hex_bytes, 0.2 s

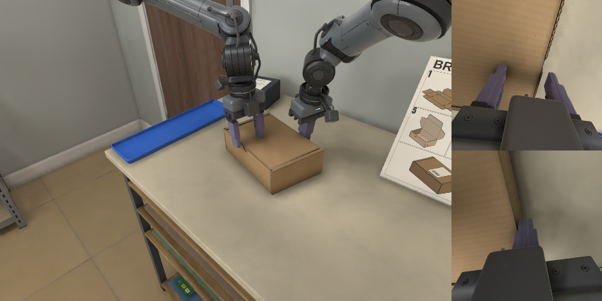R 171 495 757, -8 99 15, 88 0 47, 0. L 19 473 738, 5 100 -8, -87 1 -49, 62. Base. Camera 560, -5 57 82, 100 8 0

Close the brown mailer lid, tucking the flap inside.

800800800800800800FF5800800800800800800584800800800
